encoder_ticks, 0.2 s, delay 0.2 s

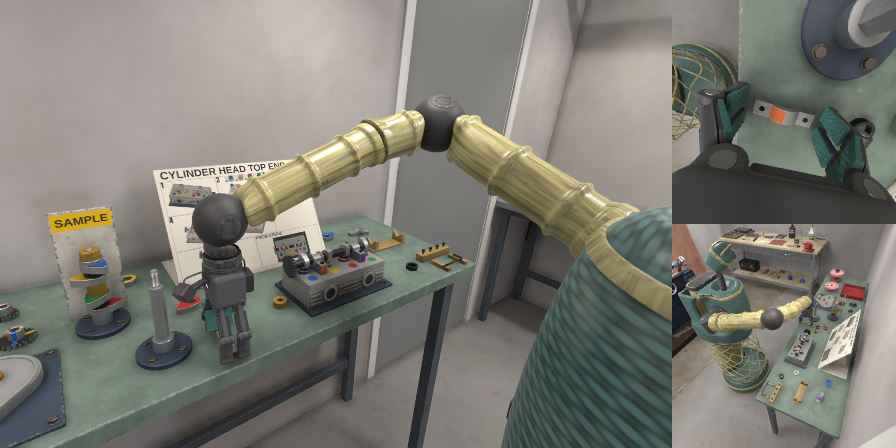R joints 114 5 70 99 112 69 3, 623 221 18, 0 1 -100, 99 -13 0, 89. Torso joints 535. Base. Camera 90 432 456, 71 -61 -35, -64 -77 5
3342,2106,2841,3170,3324,2838,2082,89,535,0,0,2048

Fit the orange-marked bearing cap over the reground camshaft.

3341,2106,2842,3170,3324,2838,2078,49,535,0,0,2048
